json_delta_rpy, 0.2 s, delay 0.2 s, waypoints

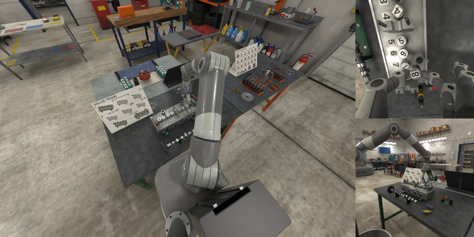R 652 -268 194, 1 0 -100, 100 -3 1, 26, tips 0 -25 175, 30 95 176, 0 25 178, -30 101 174. Base. Head -26 55. Camera 5 124 959, 52 -25 -82, -44 -90 0

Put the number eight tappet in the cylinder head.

{"arm": {"position": {"x": -27.1, "y": -45.6, "z": -27.6}, "rotation": {"roll": 0.0, "pitch": 0.4, "yaw": 7.4}, "grip": 0.08, "thumb": {"thumb_x": 0.0, "thumb_y": 8.1, "thumb_z": -2.6}, "index": {"index_x": 0.0, "index_y": 0.9, "index_z": -0.1}, "middle": {"middle_x": 0.0, "middle_y": -13.8, "middle_z": -4.5}, "ring": {"ring_x": 0.0, "ring_y": -0.4, "ring_z": 0.2}}, "base": {"forward": -0.1, "left": 0.0, "turn_left": 0.0}, "head": {"pan": 1.0, "tilt": 0.4}}
